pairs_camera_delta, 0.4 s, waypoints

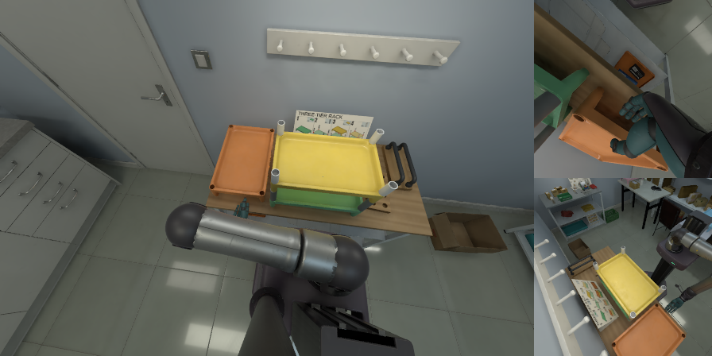R -109 127 920, 13 -86 49, 1 49 87, 48, tips 15 15 124, 21 78 125, 4 78 125, -13 79 122, -28 81 109. Base. Camera 958, 0 -48 -87

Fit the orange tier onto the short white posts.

position x=+0 y=+3 z=+5 rotation rx=-0.2 ry=-0.2 rz=+0.0 grip=+1 thumb thumb_x=+0 thumb_y=-1 thumb_z=+0 index index_x=+0 index_y=+1 index_z=+0 middle middle_x=+0 middle_y=+0 middle_z=+0 ring ring_x=+0 ring_y=+0 ring_z=+0 little little_x=+0 little_y=+0 little_z=+0
